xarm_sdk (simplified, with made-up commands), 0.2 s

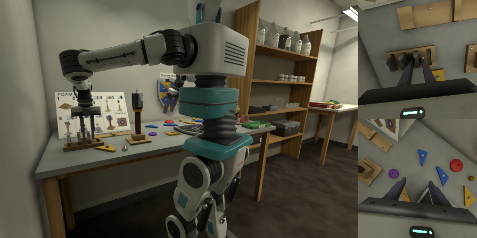R 466 -140 908, 38 9 -92, 24 -97 0, 78. L 524 369 811, 0 0 -100, -26 -96 0, 29. Base. Camera -383 644 1100, 67 -71 -21, -72 -69 3
right.set_servo_cartesian([466.0, -139.7, 908.4, 179.9, -22.7, 14.2])
right.set_gripper_position(515)
left.set_servo_cartesian([523.6, 369.4, 811.4, 179.8, 0.2, -15.3])
left.set_gripper_position(195)
base.move(0.0, 0.0, 0.0)

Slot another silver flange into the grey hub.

right.set_servo_cartesian([466.0, -139.7, 908.1, 179.9, -22.7, 14.2])
left.set_servo_cartesian([523.6, 369.4, 807.3, 180.2, 0.0, -15.3])
base.move(-0.1, 0.0, 0.0)
